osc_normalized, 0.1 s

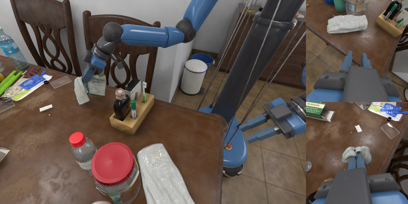R 619 -540 147, 52 -37 -77, -58 -82 0, 6. L 507 79 167, 49 -54 -69, -74 -68 1, 30. Base. Camera 888 -15 558, -58 -38 -72, -58 81 3

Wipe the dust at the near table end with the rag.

[0.013, -0.015, -0.122, 0.000, 0.000, 0.000, 0.88, 0.000, 0.000, 0.000, 0.000, 0.000, 0.000, 0.37, 0.000, 0.000, 0.000]
